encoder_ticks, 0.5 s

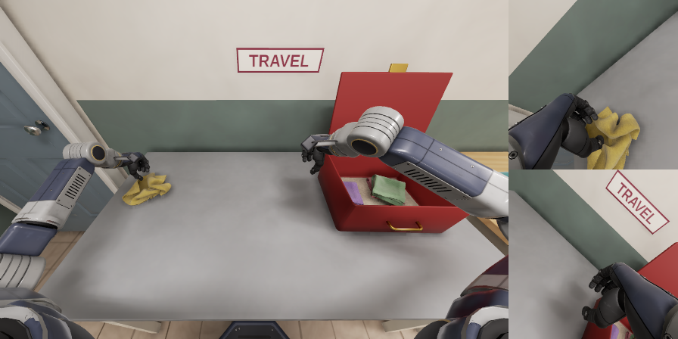R joints 54 93 -71 109 67 -75 46, 521 -172 1063, 13 2 -99, 98 17 14, 36, tips 15 22 124, 21 72 125, 4 73 125, -13 73 121, -28 75 109. L joints 60 71 -66 62 64 -60 -6, 627 463 921, 8 3 -100, -100 0 -8, 30, tips 15 -24 124, 21 -69 126, 4 -69 125, -13 -70 122, -28 -72 109. Torso joints 538. Base. Head 0 42. Camera 117 1 1406, 74 0 -67, 0 -100 0
2663,3109,1242,3287,2814,1191,2574,36,15,22,124,21,72,125,4,73,125,-13,73,121,-28,75,109,2735,2855,1302,2759,2773,1368,1980,30,15,-24,124,21,-69,126,4,-69,125,-13,-70,122,-28,-72,109,538,0,0,2048,2048,2526

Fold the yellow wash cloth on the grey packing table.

2662,3111,1244,3286,2817,1190,2573,36,15,21,124,21,73,125,4,73,125,-13,73,121,-27,75,109,2681,2845,1226,2774,2646,1400,2090,30,15,-24,124,21,-70,125,4,-69,125,-12,-70,122,-28,-72,109,537,0,0,2048,2049,2526
